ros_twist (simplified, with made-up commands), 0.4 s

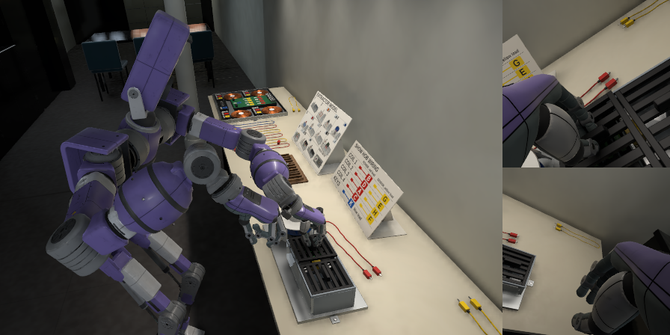R 538 -325 368, -1 0 -100, 99 15 0, 20, tips 15 29 124, 24 65 125, 7 64 125, -10 40 66. L 616 -30 117, 0 -8 -100, -90 -44 3, 5, tips 16 -37 124, 24 -57 125, 6 -57 125, -10 -43 55. Base. Camera 701 -896 883, -26 83 -49, 96 26 -6

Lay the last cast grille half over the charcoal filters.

right_twist: {linear: {x: 0.000, y: 0.000, z: 0.000}, angular: {x: 0.00, y: 0.00, z: 0.00}}
right_gripper: {position: 0.020}
right_thumb: {thumb_x: 0.000, thumb_y: 0.000, thumb_z: 0.000}
right_index: {index_x: 0.000, index_y: 0.000, index_z: 0.000}
right_middle: {middle_x: 0.000, middle_y: 0.000, middle_z: 0.000}
right_ring: {ring_x: 0.000, ring_y: 0.000, ring_z: 0.000}
left_twist: {linear: {x: 0.000, y: -0.005, z: -0.011}, angular: {x: 0.14, y: -0.05, z: 0.02}}
left_gripper: {position: 0.000}
left_thumb: {thumb_x: 0.000, thumb_y: 0.000, thumb_z: 0.000}
left_index: {index_x: 0.000, index_y: 0.000, index_z: 0.000}
left_middle: {middle_x: 0.000, middle_y: 0.000, middle_z: 0.000}
left_ring: {ring_x: 0.000, ring_y: 0.000, ring_z: 0.000}
cmd_vel: {linear: {x: 0.000, y: 0.000}, angular: {z: 0.000}}
